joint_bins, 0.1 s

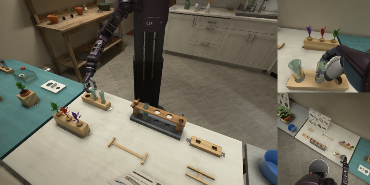R joints -39 30 24 102 39 -28 47, 304 -413 125, 41 35 -84, 65 -76 0, 25, tips 13 20 104, 20 57 105, 5 58 105, -8 34 55, -18 33 49. Torso joints 867. Base. Camera 1035 -156 724, -75 5 -66, 7 100 0

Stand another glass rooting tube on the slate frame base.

127 128 130 132 128 125 129 31 128 128 128 129 127 128 128 128 128 128 128 128 128 128 128 128 128 128 128
